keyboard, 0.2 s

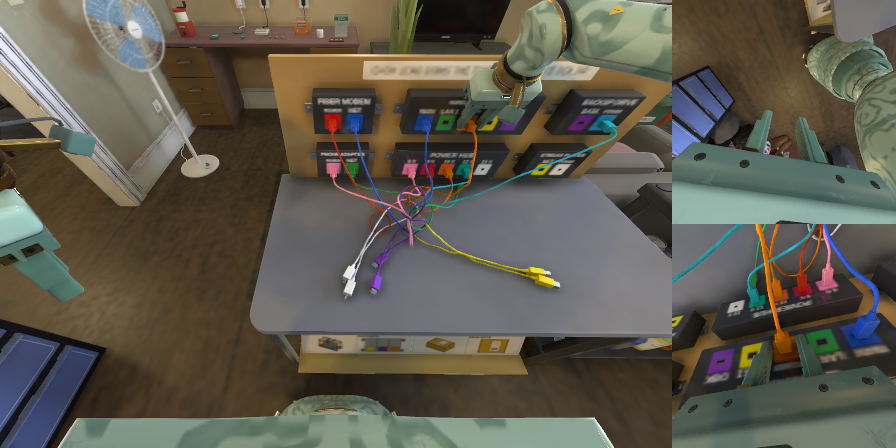R 308 268 511, 1 89 45, -100 1 1, 34. L -317 246 118, -12 98 -17, 81 0 -58, 34. Base. Head 0 51. Camera 479, 0 78 63, 100 0 0

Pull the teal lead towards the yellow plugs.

R> d1 r14 s19
